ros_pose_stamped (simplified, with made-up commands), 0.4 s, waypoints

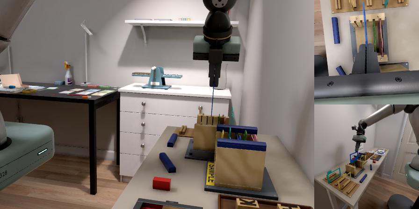R 570 258 208, 0 43 -90, 100 -1 0, 0. Base. Camera 571 -494 286, -20 96 -19, 98 21 3
pose: {position: {x: 0.5705, y: 0.2584, z: 0.2082}, orientation: {x: -0.692, y: -0.687, z: -0.156, w: 0.155}}
gripper: {position: 0.0004}
base: {forward: 0.0000, left: 0.0000, turn_left: 0.000}

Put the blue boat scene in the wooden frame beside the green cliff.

pose: {position: {x: 0.5750, y: 0.2523, z: 0.1970}, orientation: {x: -0.692, y: -0.687, z: -0.156, w: 0.155}}
base: {forward: -0.0001, left: 0.0000, turn_left: 0.000}
